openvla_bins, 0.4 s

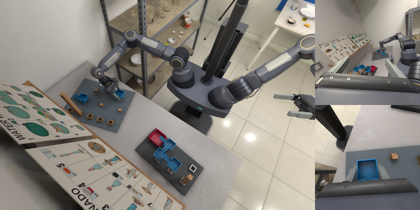R -259 -69 1156, 50 58 65, -30 81 -50, 52. L 508 -3 663, -99 -9 9, 13 -58 81, 110. Base. Camera 1021, 4 -51 -86

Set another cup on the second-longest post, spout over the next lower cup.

158 145 79 128 132 135 98 128 128 128 128 128 128 255 128 128 128
